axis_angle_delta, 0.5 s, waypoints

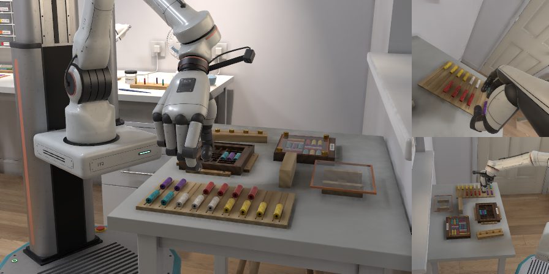R 677 -132 54, 8 7 -99, 49 -87 -2, 26, tips 24 33 155, 23 100 157, 9 62 105, -14 57 94, -31 57 83. Base. Camera 1339 -788 377, -68 68 -27, 71 71 1

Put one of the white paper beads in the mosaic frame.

position: 2.9 -7.6 -3.9; rotation: -0.56 0.82 -0.10 6.1; gripper: 2.6; thumb: 0.0 0.0 0.0; index: 0.0 0.0 0.0; middle: 0.0 0.0 0.0; ring: 0.0 0.0 0.0; little: 0.1 -0.2 0.1
